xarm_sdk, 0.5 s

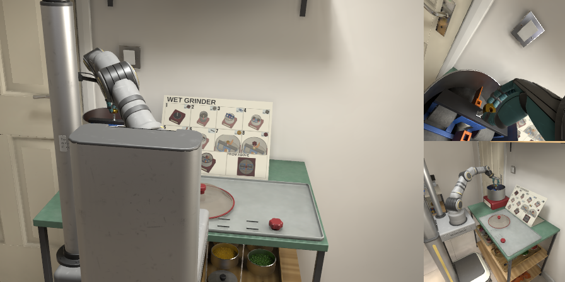R 602 281 1057, 1 0 -100, 97 -26 0, 17, tips 12 24 104, 20 52 105, 5 54 105. Base. Camera -782 -162 1506, 93 6 -37, 8 -100 4
arm.set_servo_cartesian([602.0, 281.3, 1056.7, 179.7, -0.2, 75.2])
arm.set_gripper_position(178)
arm.move_thumb(12.3, 23.5, 104.2)
arm.move_index(20.1, 51.8, 104.9)
arm.move_middle(5.3, 54.2, 105.3)
base.move(0.0, 0.0, 0.0)

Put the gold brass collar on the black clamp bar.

arm.set_servo_cartesian([601.2, 281.8, 1047.1, 179.5, 1.0, 75.2])
arm.set_gripper_position(19)
arm.move_thumb(12.8, 37.6, 100.2)
arm.move_index(19.4, 47.7, 103.8)
arm.move_middle(4.9, 44.3, 101.3)
base.move(0.0, -0.2, 0.0)
